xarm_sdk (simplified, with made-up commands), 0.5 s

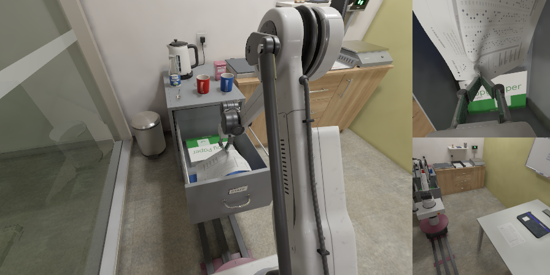R 669 -78 189, 0 0 -100, 1 100 0, 3. Base. Head -14 42. Camera 61 180 856, 72 -18 -67, -24 -97 0
arm.set_servo_cartesian([669.1, -78.2, 188.7, 180.0, 0.2, 179.4])
arm.set_gripper_position(18)
base.move(0.0, 0.0, 0.0)
head.move(-14.1, 42.1)

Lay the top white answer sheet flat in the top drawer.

arm.set_servo_cartesian([659.8, -100.7, 66.7, 180.0, 0.0, 179.4])
arm.set_gripper_position(28)
base.move(-0.2, 0.1, 0.0)
